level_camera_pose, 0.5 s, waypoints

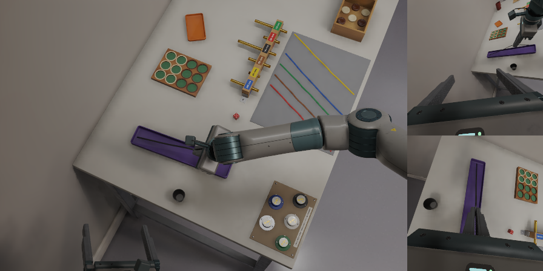R -59 1330 485, -33 89 30, 38 -16 91, 4. L -244 1110 205, -30 55 78, 91 41 6, 128. Base. Camera 1406, -3 93 37, 100 3 0
R485832371467589530538484591004 L439777301470555578591541506128 B500500500

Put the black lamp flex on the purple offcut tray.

R488845370462589524538491592000 L439778301470555578591541506128
